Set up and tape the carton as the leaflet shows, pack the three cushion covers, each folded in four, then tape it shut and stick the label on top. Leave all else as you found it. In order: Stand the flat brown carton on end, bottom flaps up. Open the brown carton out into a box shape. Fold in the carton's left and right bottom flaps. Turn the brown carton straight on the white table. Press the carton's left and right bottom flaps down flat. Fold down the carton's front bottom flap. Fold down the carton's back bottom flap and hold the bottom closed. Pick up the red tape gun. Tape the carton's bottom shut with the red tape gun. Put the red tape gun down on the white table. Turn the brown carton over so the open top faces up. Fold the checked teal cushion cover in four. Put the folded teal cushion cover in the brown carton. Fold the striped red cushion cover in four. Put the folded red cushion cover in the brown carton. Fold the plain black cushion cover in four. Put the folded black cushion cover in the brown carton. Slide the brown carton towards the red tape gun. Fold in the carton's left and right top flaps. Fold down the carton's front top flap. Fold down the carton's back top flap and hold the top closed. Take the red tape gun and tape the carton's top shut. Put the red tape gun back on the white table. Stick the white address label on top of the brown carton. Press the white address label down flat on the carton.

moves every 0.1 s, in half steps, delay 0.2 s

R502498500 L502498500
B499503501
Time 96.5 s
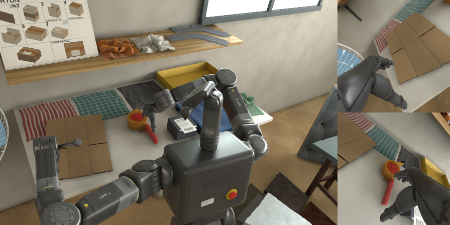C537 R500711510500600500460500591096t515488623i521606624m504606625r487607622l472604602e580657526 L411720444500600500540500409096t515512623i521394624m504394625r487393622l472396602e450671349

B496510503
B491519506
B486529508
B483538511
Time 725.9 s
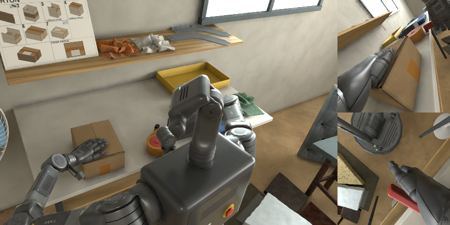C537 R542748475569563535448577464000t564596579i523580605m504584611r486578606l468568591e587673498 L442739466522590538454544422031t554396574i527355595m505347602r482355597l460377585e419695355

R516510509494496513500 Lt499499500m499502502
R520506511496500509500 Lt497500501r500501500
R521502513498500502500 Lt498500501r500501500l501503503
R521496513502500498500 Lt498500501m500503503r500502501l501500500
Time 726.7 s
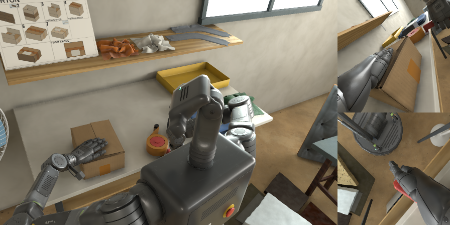C537 R548750480565567536447574459000t565596579i523580605m504584611r486578606l468569591e596671496 L442738466522590538454544423030t553395574i527355595m504346601r482355596l460377586e419695355

Lr500502502
hold
Lm501503504r501502503
R500498500502498500500
R501496504504494497500
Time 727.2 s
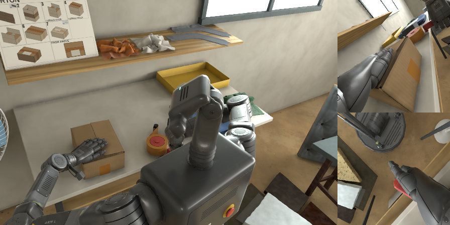C537 R549748481567564537449576461000t565596580i523580605m504584611r486578606l468569591e596671496 L442738466522590538454544423030t552395574i527355595m504346602r482355597l460377585e419695355

R503496508503492495500l500499500 Lm500506505r500501502
R506496509505494495500 Lm500506506
R508494509505496493500 Lm500504503
R507492507505498493500 Lm500502502r500500501
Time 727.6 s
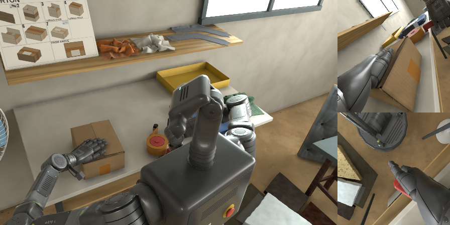C537 R549748482567562541452578460000t565596580i523580605m504584611r486578606l468569591e595671497 L442738466522590538454544423030t552395574i527355595m504347603r482355597l460377585e419695354

R507494505505500495500l501498500
hold
Lr500502502
Lr500501501
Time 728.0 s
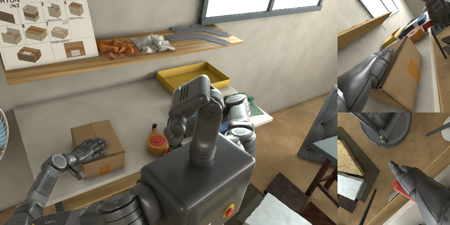C537 R551747484569558544456582462000t565596580i523580605m504584611r486578606l468569591e594671497 L442738466522590538454544423030t552395574i527355595m504347602r482354597l460377585e419695354

Lr500502502
R500500498l500500499
R500506498 Lr500501500
R500514498l499500499 Lt501500500r500500499
R498516498 Lt503501500r500500499
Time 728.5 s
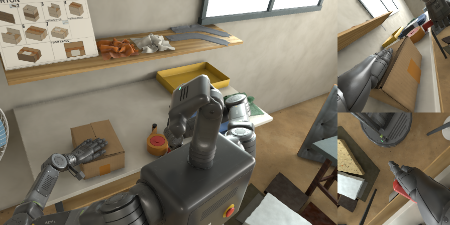C537 R551748483569557544456582463000t565596580i523580605m504584611r486578606l469568591e594671497 L442738466522590538454544423030t552395575i527355595m504347602r483356598l460377585e419695354

R498514500498498502500 Lt503501500r500500499
R501510504495492507500l500500501 Lr500500498
R503506506494490513500 Lt501500500r499499497
R503504506493490516500 Lm500502502r499499496
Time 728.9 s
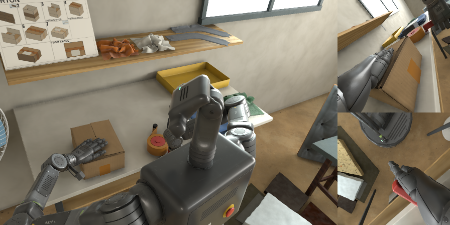C537 R551751484567559545455580460000t565596580i523580605m504584611r486578606l468568591e594672496 L442738466522590538454544423030t554396575i527355595m504347602r483355598l460377585e419695354

R505504507490492514500t501499500 Lt502500499r499498495
R510504510490496512500t500500499 Lr499498495
R512504512492500512500 Lr500500499
R514504510495500507500 Lt502501501m500503504r500502503
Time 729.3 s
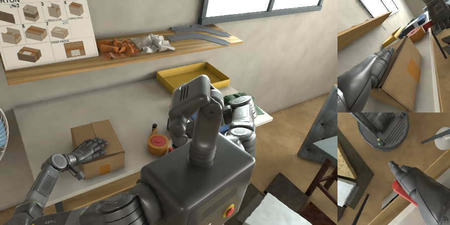C537 R551752485559568545451574453000t565595580i523580605m504584611r486578606l468568591e600671495 L442739466522590538454544422030t555395573i527355595m505346601r482354594l460377585e419695355

R514502508497500505500 Lr501504506l500501501
Lt502502501r501502504l500500501
R502500502500500500500t500500501 Lt502502502m500504504r501503505l499499500
Lt501501502r500501502
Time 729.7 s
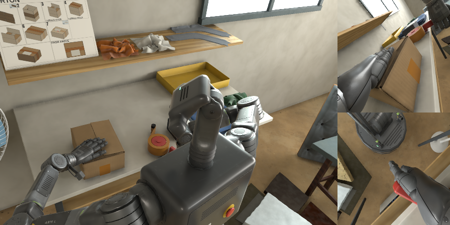C537 R554753487555572542447569451000t564596579i523580605m504584611r486578606l468568591e607669493 L442738466522590538454544422030t556396573i527355595m505346601r482355596l460377585e419695355

Ll500501500
Lt500501501
R500496498500498500500t501499500 Lm499503504
R503492495500492500500
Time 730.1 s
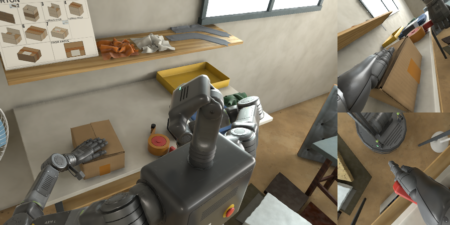C537 R554754487555572542447569451000t565596580i523580605m504584611r486578606l468568591e606669493 L442738466522590538454544422031t556396574i527355595m505347602r482355597l460378585e419695355

R507488493502488498500t500500499 Lt500501501
R507488493502486498500t499500500 Lt500500501
R508490497502488498500 Lt502501501m499503503
R509494503 Lt500500501
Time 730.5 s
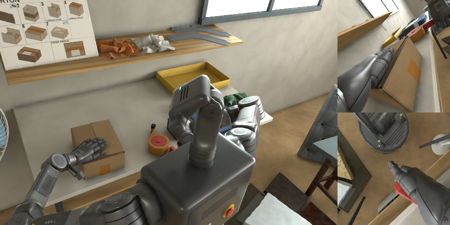C537 R554752487553571546451570448000t565595580i523580605m504584611r486578606l468568591e607669493 L442738466522590538454544422031t555396574i527355595m505347602r482355597l460378585e419695355

R510498508 Lt500501501
R510500510
R510500510 Lt501501501
R510500510 Lt501501501
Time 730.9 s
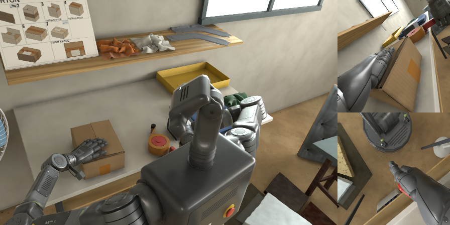C537 R557751488552571548453571447000t564595580i523580605m504584611r486578606l468568591e609668492 L442738466522590538454544422031t557397574i527355595m504347602r482355597l460378585e419695355

R508500509 Lt499500501r501502502
Lt499500500
hold
hold
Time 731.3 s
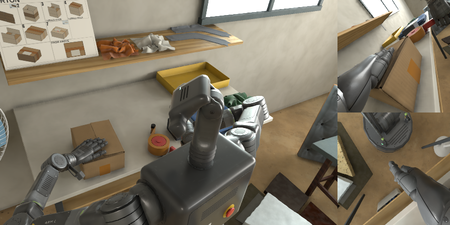C537 R558752490552571548453571447000t564595580i523580605m504584611r486578606l468568591e611667491 L442738466522590538454544422031t556396575i527355595m504347602r482355597l460378585e419695355

R501502504498500502500
R501504508 Lt499500501
hold
hold
Lt501501501m500502503
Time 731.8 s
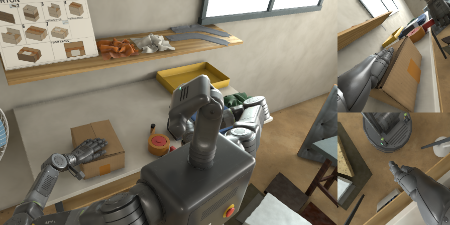C537 R558752490551572548453570446000t564595580i523580605m504584611r486578606l468568591e612667491 L442738466522590538454544422030t555396574i527355595m504347602r482355597l460378585e419695355

hold
Ri499492497m500492496r501492496l501494496
Ri499487493m500486492r501486492l502490493 Lm500504504
Ri499488492m500486492r501487492l502490493 Lm500505505
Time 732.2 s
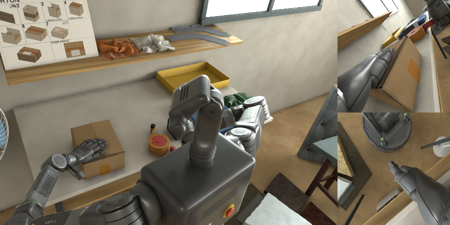C537 R558752491551572548453570446000t564595580i523580604m504584611r486578606l468568591e612667491 L442738466522590538454544422031t555396574i527355595m504346602r482355597l460378585e419695355

Ri500489491m500488491r501489491l501491492 Lm500504504
Ri500491491m500489490r500490490l500501501 Lm500502501
Ri500492490m501491489r500492489
Ri500493490m501493489r500493489 Lr500501501
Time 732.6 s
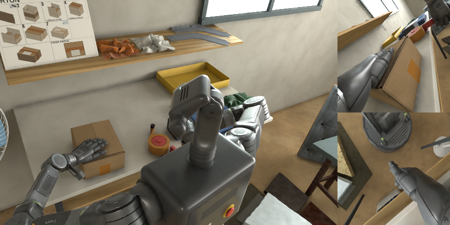C537 R559753491551571548453570446000t564595580i522562592m504563598r488559592l470557584e611667491 L442738466522590538454544422030t555396574i527355595m504347602r483355598l460378585e419695355

Ri500500501m500494489r500494489 Lm500503504
Ri500502503m499493488r500498497
Ri500500499m500495493l500498498
Ri500499499m500500499r500500499 Lm500502502
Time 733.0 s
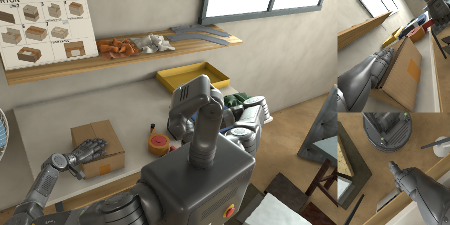C537 R559752491551571548453570446000t564595580i522558588m505554583r488551580l470560586e611667491 L442738466522590538454543422031t555396574i527355595m504347602r482355597l460378585e419695355

Rt499501500i500499498m500500499r500499499l500498498
R500498500498500502500i500498497m500499498r500499498l500497498
Rm500499497r500499497l500497498
Rt500500499i500498496m500499497r500499497l500497497
